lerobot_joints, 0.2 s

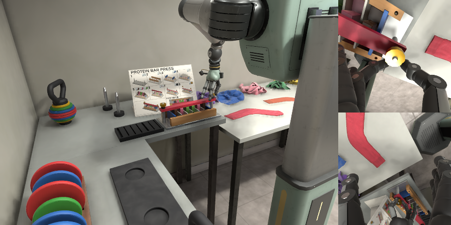R joints 124 54 -125 129 -73 11 10, 418 -272 261, 1 0 -100, -87 49 0, 126, tips 0 -76 145, 23 74 147, 0 74 147, -23 74 147. L joints 100 -7 -126 76 -55 19 -72, 529 -60 127, -1 -1 -100, 38 -93 0, 17, tips 0 19 143, 23 -89 140, 0 -16 145, -23 -77 145. Torso joints 900. Base. Camera -486 682 548, 84 -37 -39, -42 -91 -4
{"right_j1.pos": 124.2, "right_j2.pos": 54.0, "right_j3.pos": -125.2, "right_j4.pos": 128.6, "right_j5.pos": -72.6, "right_j6.pos": 10.7, "right_j7.pos": 9.7, "right_grip.pos": 100, "right_thumb_x.pos": 0.0, "right_thumb_y.pos": -76.1, "right_thumb_z.pos": 145.2, "right_index_x.pos": 23.0, "right_index_y.pos": 74.3, "right_index_z.pos": 146.8, "right_middle_x.pos": 0.0, "right_middle_y.pos": 74.4, "right_middle_z.pos": 146.9, "right_ring_x.pos": -23.0, "right_ring_y.pos": 73.8, "right_ring_z.pos": 146.9, "left_j1.pos": 99.8, "left_j2.pos": -6.9, "left_j3.pos": -126.0, "left_j4.pos": 75.9, "left_j5.pos": -55.0, "left_j6.pos": 18.7, "left_j7.pos": -72.2, "left_grip.pos": 14, "left_thumb_x.pos": 0.0, "left_thumb_y.pos": 18.9, "left_thumb_z.pos": 143.1, "left_index_x.pos": 23.0, "left_index_y.pos": -88.7, "left_index_z.pos": 140.2, "left_middle_x.pos": 0.0, "left_middle_y.pos": -16.0, "left_middle_z.pos": 144.5, "left_ring_x.pos": -23.0, "left_ring_y.pos": -77.2, "left_ring_z.pos": 145.2, "t1.pos": 900.4, "forward.pos": 0.0, "left.pos": 0.0, "turn_left.pos": 0.0}

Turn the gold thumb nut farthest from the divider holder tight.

{"right_j1.pos": 124.0, "right_j2.pos": 53.7, "right_j3.pos": -125.2, "right_j4.pos": 128.3, "right_j5.pos": -72.5, "right_j6.pos": 10.7, "right_j7.pos": 9.6, "right_grip.pos": 100, "right_thumb_x.pos": 0.0, "right_thumb_y.pos": -75.3, "right_thumb_z.pos": 145.3, "right_index_x.pos": 23.0, "right_index_y.pos": 73.7, "right_index_z.pos": 147.1, "right_middle_x.pos": 0.0, "right_middle_y.pos": 73.5, "right_middle_z.pos": 147.0, "right_ring_x.pos": -23.0, "right_ring_y.pos": 73.5, "right_ring_z.pos": 147.1, "left_j1.pos": 99.8, "left_j2.pos": -6.8, "left_j3.pos": -126.4, "left_j4.pos": 74.8, "left_j5.pos": -55.1, "left_j6.pos": 18.6, "left_j7.pos": -72.7, "left_grip.pos": 2, "left_thumb_x.pos": 0.0, "left_thumb_y.pos": 13.7, "left_thumb_z.pos": 142.6, "left_index_x.pos": 23.0, "left_index_y.pos": -87.8, "left_index_z.pos": 140.8, "left_middle_x.pos": 0.0, "left_middle_y.pos": -6.1, "left_middle_z.pos": 141.5, "left_ring_x.pos": -23.0, "left_ring_y.pos": -79.3, "left_ring_z.pos": 144.1, "t1.pos": 900.4, "forward.pos": 0.0, "left.pos": -0.2, "turn_left.pos": 0.0}
